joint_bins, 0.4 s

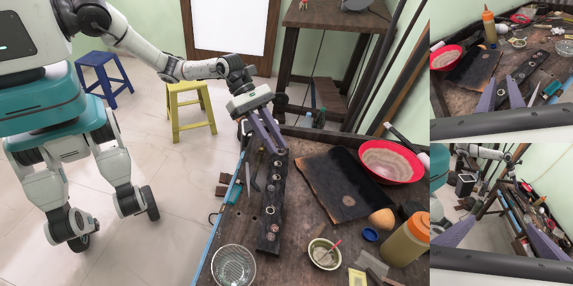R joints 31 34 -8 131 -85 89 -49, 360 -62 263, 9 86 -50, 89 15 42, 128. L joints -16 38 39 108 -129 58 -9, 472 580 90, 81 14 -57, 17 -98 0, 25. Torso joints 295. Camera 828 247 553, -66 28 -69, 42 90 -4

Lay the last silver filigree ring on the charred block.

128 128 128 128 128 128 128 255 112 132 161 158 143 156 139 147 128
